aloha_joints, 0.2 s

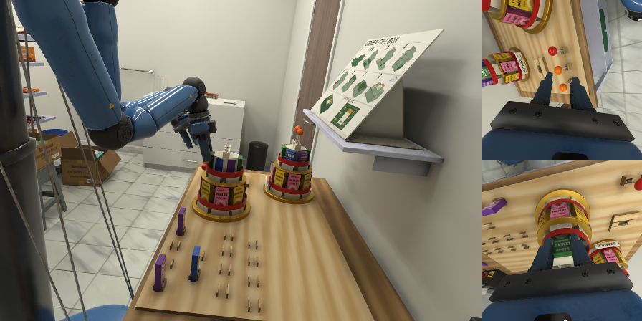R joints -51 18 94 -15 -104 58, 425 128 196, 27 -6 -96, 20 98 -1, 35. L joints 53 -3 106 36 -101 2, 385 408 152, 46 -35 -81, -59 56 -58, 36. Torso joints 838. Base. Camera 339 -821 523, 20 92 -33, 98 -17 11
[0.931, -0.049, 1.848, 0.632, -1.761, 0.040, 0.38, -0.897, 0.315, 1.633, -0.259, -1.814, 1.017, 0.38, 0.838, 0.000, 0.000, 0.000]

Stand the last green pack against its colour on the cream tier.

[0.931, -0.050, 1.848, 0.633, -1.761, 0.040, 0.38, -0.897, 0.311, 1.631, -0.258, -1.807, 1.019, 0.35, 0.838, 0.000, 0.000, 0.000]
